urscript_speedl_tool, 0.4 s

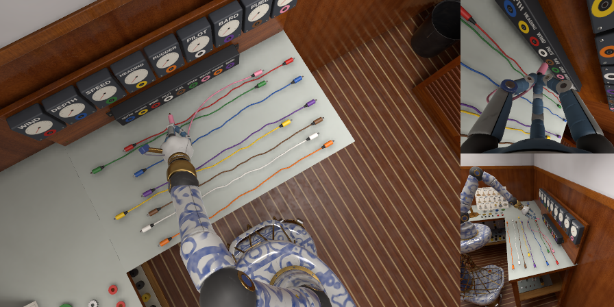R -174 1017 255, -23 66 72, 72 -39 58, 0, tips 0 -7 148, 3 3 146, -7 6 149. Base. Camera 2018, 0 98 18, 100 0 0

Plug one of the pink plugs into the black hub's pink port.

speedl(in_tool([-0.119, 0.143, 0.064, -0.01, 0.29, -0.11]), a=5)
rq_move(255)
set_thumb([0.000, -0.005, 0.000])
set_index([0.005, 0.003, 0.003])
set_middle([-0.002, 0.003, 0.000])
set_base([0.000, 0.000, 0.000])
